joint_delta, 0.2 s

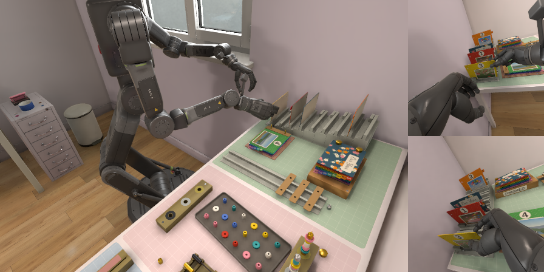R joints 1 4 -7 95 -33 -35 118, 542 -219 99, 81 40 -43, 42 -91 -7, 9, tips 15 29 125, 15 64 126, 6 44 75, -10 40 66, -21 39 59. L joints 41 21 -58 86 52 -44 16, 491 -40 116, -6 -37 -93, -80 58 -18, 31, tips 15 -24 124, 21 -70 125, 4 -69 125, -12 -70 122, -28 -72 109. Torso joints 393. Base. Camera 1 -998 644, 21 77 -60, 95 -31 -7

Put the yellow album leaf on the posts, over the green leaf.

R500501500501501500499493t500506500i500495500m500500499r500500500l499500499 Li500500500m500500500l500500500 B500500500
